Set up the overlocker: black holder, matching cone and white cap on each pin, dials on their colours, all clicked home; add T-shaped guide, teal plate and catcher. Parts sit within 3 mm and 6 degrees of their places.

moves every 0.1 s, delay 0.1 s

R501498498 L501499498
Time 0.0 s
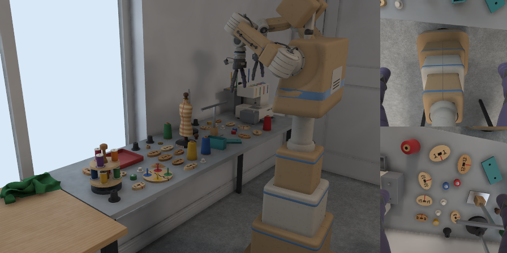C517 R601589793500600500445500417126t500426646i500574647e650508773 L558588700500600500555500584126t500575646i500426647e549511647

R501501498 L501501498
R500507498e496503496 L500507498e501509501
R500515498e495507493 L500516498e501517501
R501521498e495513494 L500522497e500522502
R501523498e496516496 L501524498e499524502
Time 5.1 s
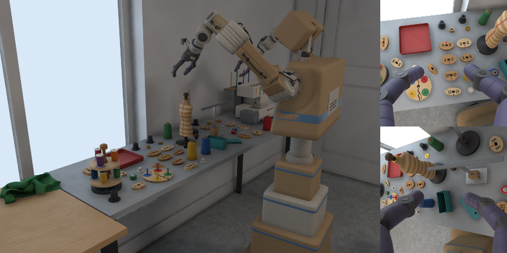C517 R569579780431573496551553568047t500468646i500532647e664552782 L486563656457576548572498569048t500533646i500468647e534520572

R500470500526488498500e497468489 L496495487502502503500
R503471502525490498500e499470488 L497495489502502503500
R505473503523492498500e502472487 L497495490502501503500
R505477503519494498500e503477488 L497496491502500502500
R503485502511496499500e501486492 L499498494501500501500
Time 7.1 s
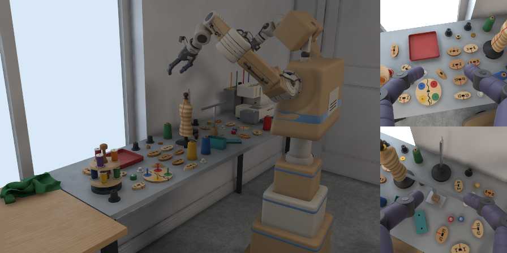C517 R567560779432571521530500595047t500468646i500532647e663531772 L481560644452571552574500568048t500533646i500468647e534526560

B497550524
B497555526
B498553526
B498546523
R503500504 B498537518
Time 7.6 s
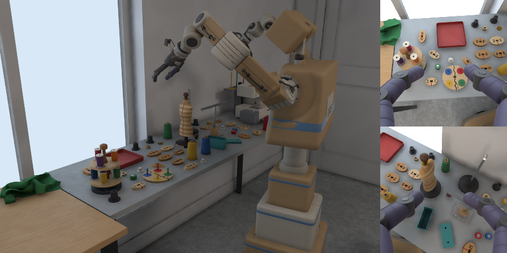C517 R541560747431571515521499598047t500468646i500532647e639531752 L468560604448571548567499574048t500533646i500468647e529526529

B499523511
hold
hold
hold
hold
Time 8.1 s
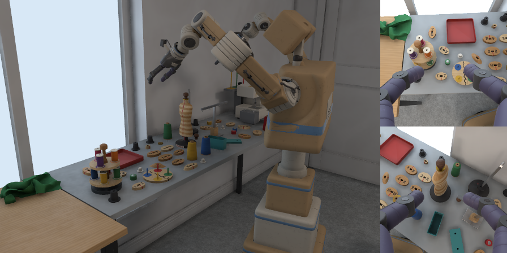C517 R535560739430571513518500598047t500468646i500532647e630531743 L465560594446571546565500576048t500533646i500468647e528525517

hold
hold
hold
hold
L498509498500499500500
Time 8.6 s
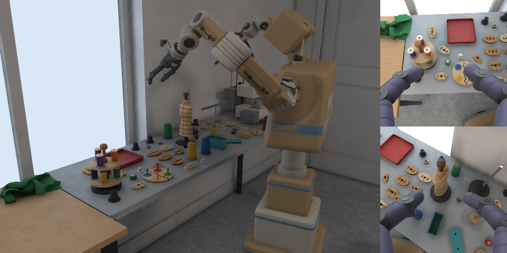C517 R534560738431571513518500598047t500468646i500532647e630531743 L465560593446571546565500576048t500533646i500468647e528526516

L493521495500497500500
L488532493500496500500
L487541492500495500500
L487545491500494500500
L486546491500494501500
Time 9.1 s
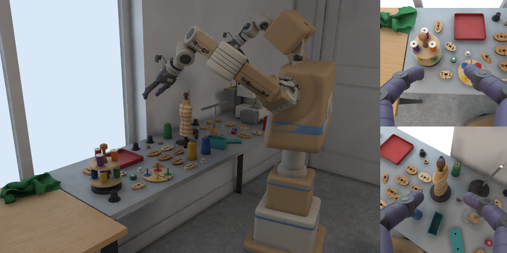C517 R534560738430571513518500598047t500468646i500532647e630531743 L459577591444571542560500580048t500533646i500468647e524532514

L486547492500493501500e490518499
L487546492501493500500e489520501
L487546492501493500500e487524502
L487547491500492501500
L487546492500492501500
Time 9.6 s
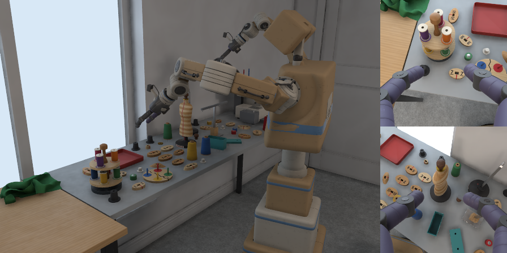C517 R534560738430571513518500598047t500468646i500532647e630531743 L451603586439571534548499588048t500533646i500468647e518544513

L486546493500492501500
L485545493500492501500e487526510
L485546493500493500500e488525511
L484547493500493500500
L484544494500493501500
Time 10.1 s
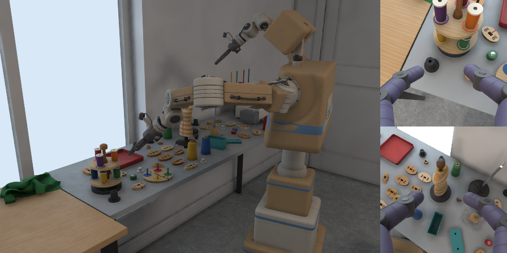C517 R534560738430571513518500598047t500468646i500532647e630531743 L442630582434571524534500594048t500533646i500468647e512557518

L483544495500493501500
L481544497501494501500
L479542498501494501500
L477540499500494501500
L479530501500496500500
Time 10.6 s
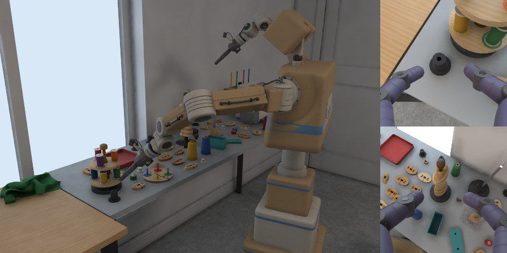C517 R534560738430571513518500598047t500468646i500532647e630531743 L431656579431571515522500598048t500533646i500468647e506570529

L484519503501498500500
L491510502
L498501501500499501500
hold
hold
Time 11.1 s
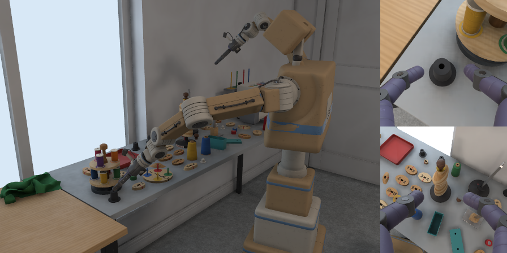C517 R535560738430571513518500598047t500468646i500532647e630531743 L425664580430571513518500598048t500533646i500468647e504578538

hold
hold
L500498499
hold
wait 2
L497509499
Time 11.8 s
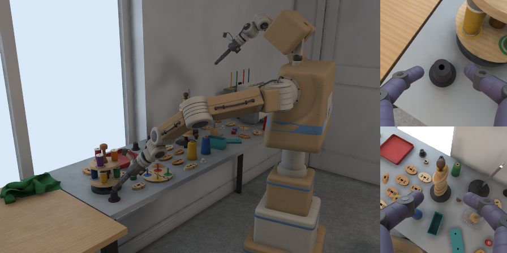C517 R534560738430571513518500598047t500468646i500532647e630531743 L424664580430571513518500598048t500533646i500468647e504578538

L493519498
L493521499
L494517500
L497509501
L500501500
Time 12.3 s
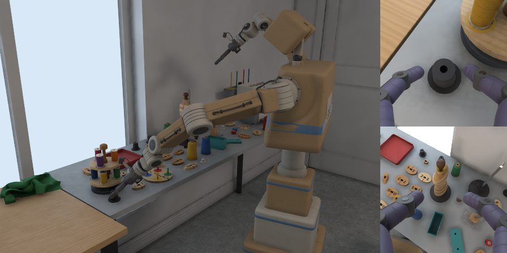C517 R534560738431571513518500598047t500468646i500532647e630531743 L421673580430571513518500598048t500533646i500468647e504585544

hold
hold
Lt500495500i500505500
hold
Lt500495500i500505500
Lt500495500i500505500
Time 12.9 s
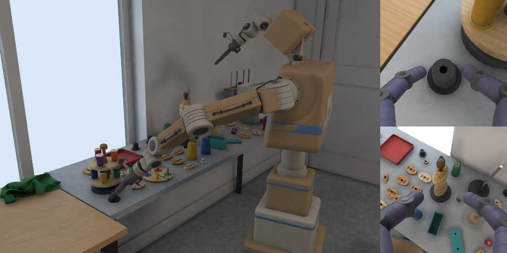C517 R534560738430571513518500598047t500468646i500532647e630531743 L420673580430571513518500598040t500529646i500472647e504586545

Lt500495500i500505500
Lt500495500i500505500
Lt500495500i500505500
Lt500495500i500505500
Lt500495500i500505500
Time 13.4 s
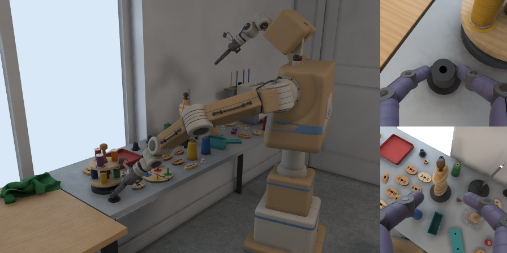C517 R534560738430571513518500598047t500468646i500532647e630531743 L420673580430571513518500598028t500522646i500478647e504586545

Lt500495498i500508497
Lt500486494i500523490
Lt500477488i500536481
L502497500t500474487i500537479
L505488499500501500500i500537480
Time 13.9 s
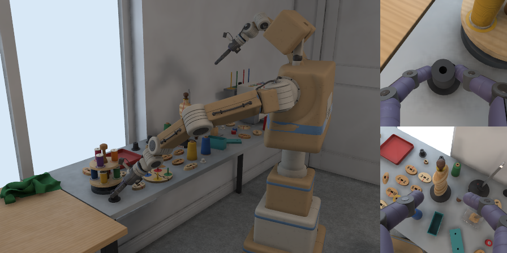C517 R534560738430571513518500598047t500468646i500532647e630531743 L420673580430571513518500598022t500519645i500481646e504586545

L510477498t500476489
L520467497500502500500
L529460498500503500500
L531456502500503500500
L527453507500504500500e505468481
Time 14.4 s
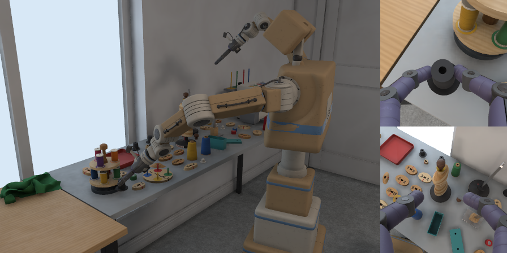C517 R535560738430571513518500598047t500468646i500532647e630531743 L430658579431570515522500598021t500518645i500481646e505574533

L522451513500504499500e503471489
L517449517500504499500e504473495
L511450520499504500500
L507450522499504500500
L503450526500505499500
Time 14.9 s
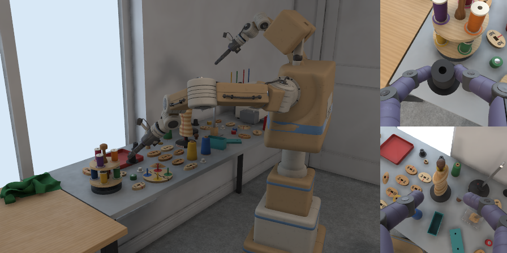C517 R534560738431571513518500598047t500468646i500532647e630530743 L439634587432570520529500596021t500518645i500481646e507559526

L499451527500504499500
L497453528500504500500
L496454530500504500500
L495454530500504500500
L495455529500504500500
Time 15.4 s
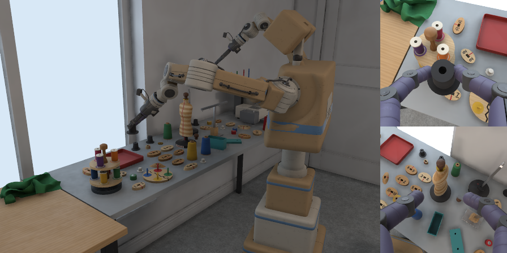C517 R534560738431571513518500598047t500468646i500532647e630530743 L438608602434571526537500593021t500518645i500481646e507546535

L495455529500504500500
L495457529500503500500
L496466525500502501500
L497475520500502501500
L499486510
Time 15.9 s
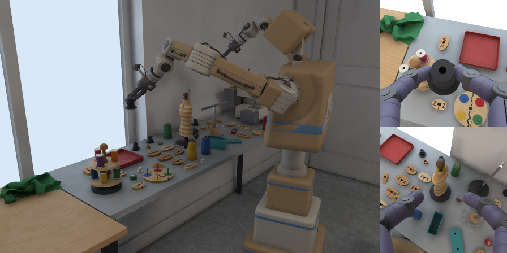C517 R535560739430571513518500598047t500468646i500532647e630530743 L435586618436571530542500591021t500518645i500481646e509536551

hold
hold
hold
hold
hold
L501500498
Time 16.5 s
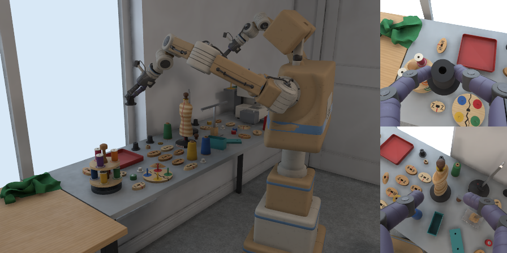C517 R535560738430571513518500598047t500468646i500532647e630530743 L435583621436571531543500590021t500518645i500481646e509534554

hold
hold
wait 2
B500497500
B499493499
B498489498
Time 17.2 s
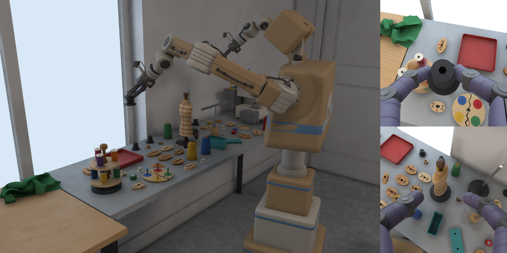C517 R535560739431571513518500598047t500468646i500532647e630530743 L435583621436571531543500590021t500518645i500481646e509535555

B498486498
B498482498
B498478497
B497476497
B497473496
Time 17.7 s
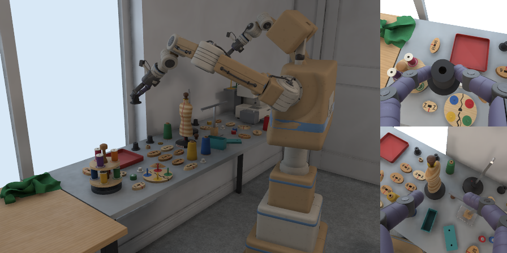C517 R541560747431571514519500598047t500468646i500532647e636530751 L440583630437571531544500590021t500518645i500481646e514535563

B496469495
B496465495
B496462495
B495459495
B495457494
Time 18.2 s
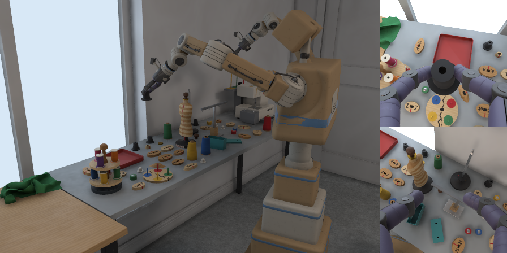C517 R553560763431571515521500598047t500468646i500532647e649530765 L450583648437571532546500589021t500518645i500481646e523535580

B494453493
B494451493
B494449493
B493446493
B493443492
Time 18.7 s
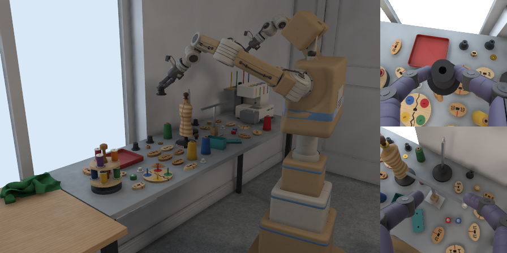C517 R571560787431571517523500597047t500468646i500532647e667530786 L465583675438571534548500588021t500518645i500481646e536535604

B493440492
B493440492
B492438491
B492437491
B492436491
